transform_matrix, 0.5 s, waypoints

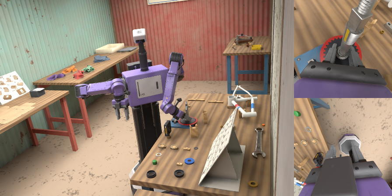R 470 -280 221, 0 0 -100, -61 -80 0, 51. L 357 196 50, -14 75 -64, 98 19 0, 40. Base. Camera 2061 -484 933, -91 21 -35, 27 95 -13
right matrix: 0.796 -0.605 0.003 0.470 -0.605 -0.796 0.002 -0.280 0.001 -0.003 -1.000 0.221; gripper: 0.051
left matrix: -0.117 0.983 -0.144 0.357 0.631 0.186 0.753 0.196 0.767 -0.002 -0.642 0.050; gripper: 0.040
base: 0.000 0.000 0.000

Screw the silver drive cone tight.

right matrix: 0.796 -0.605 0.003 0.470 -0.605 -0.796 0.002 -0.280 0.001 -0.004 -1.000 0.221
left matrix: 0.187 0.957 0.220 0.357 0.614 -0.289 0.734 0.196 0.766 -0.002 -0.642 0.050; gripper: 0.000
